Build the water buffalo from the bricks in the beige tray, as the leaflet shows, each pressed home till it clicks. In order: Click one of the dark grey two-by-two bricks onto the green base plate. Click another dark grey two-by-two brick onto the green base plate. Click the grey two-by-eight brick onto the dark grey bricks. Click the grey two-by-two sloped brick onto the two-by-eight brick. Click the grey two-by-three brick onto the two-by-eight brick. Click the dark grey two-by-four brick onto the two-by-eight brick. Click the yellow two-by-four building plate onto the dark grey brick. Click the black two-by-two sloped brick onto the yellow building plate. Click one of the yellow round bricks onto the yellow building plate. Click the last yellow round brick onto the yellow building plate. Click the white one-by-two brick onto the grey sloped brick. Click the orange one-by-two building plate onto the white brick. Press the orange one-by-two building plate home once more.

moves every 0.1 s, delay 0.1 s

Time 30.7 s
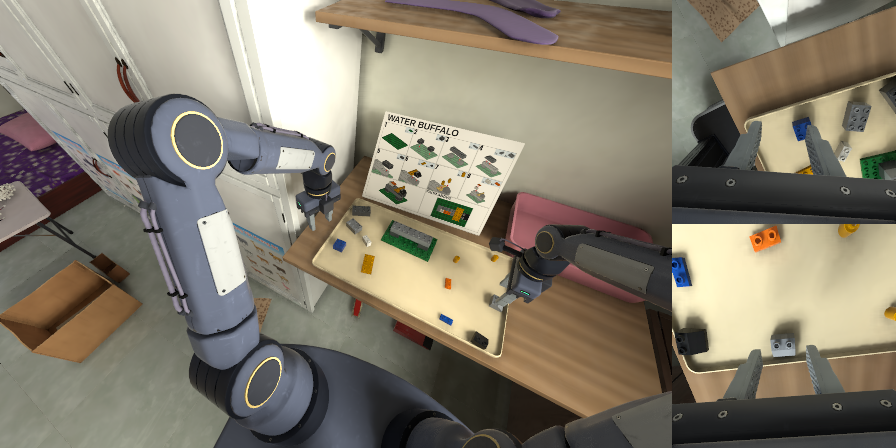C551 R606659316500600500553500585047e603551255 L487645367500600500580500560047e451542313

R501506498
hold
R500500499500501500500
R499499499
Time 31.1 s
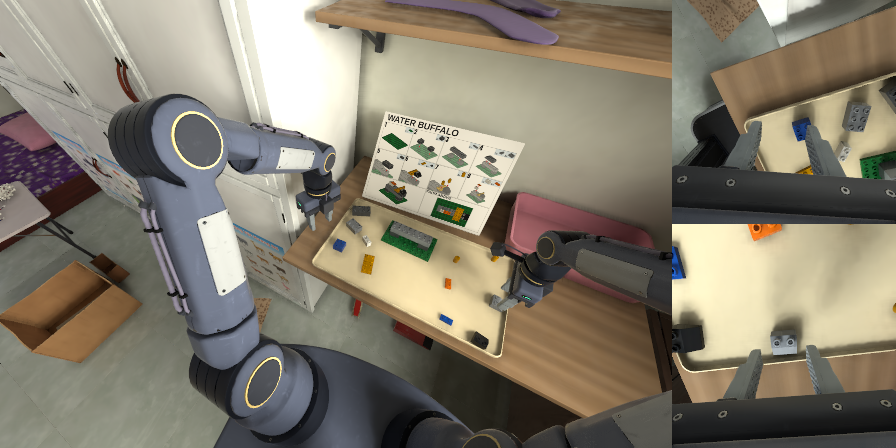C551 R607661315500600500553500585047e603552255 L487645367500600500580500560047e451542313

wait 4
R499499500
hold
hold
hold
R500509500500500500497
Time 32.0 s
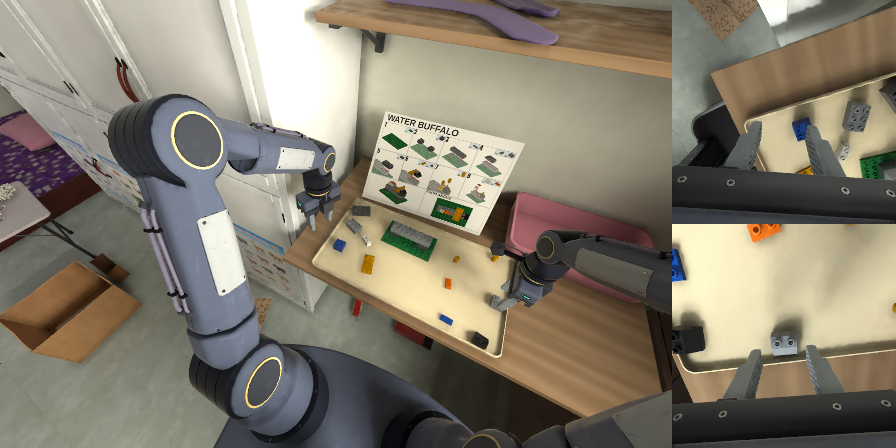C551 R607661316500600500554500584047e603552255 L487645367500600500580500560047e451542313

R500518500
R500520499
R500515499
R500510499501499500497
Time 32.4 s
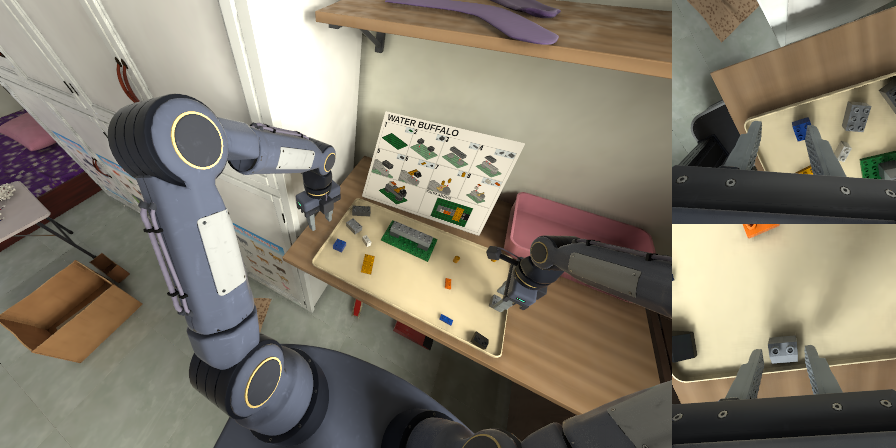C551 R607667316500600500554500584044e605555258 L487645367500600500580500560047e451542313

R500506499
R500502499500500499497
hold
R499499500500500500500
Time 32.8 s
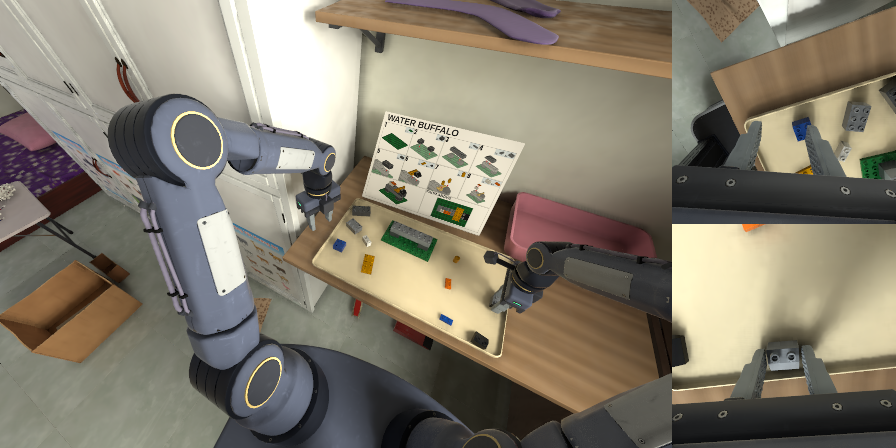C551 R607670316500600500553500585038e606556260 L487645367500600500580500560047e451542313

R499499500500500500497
hold
R500499499500500500497
hold
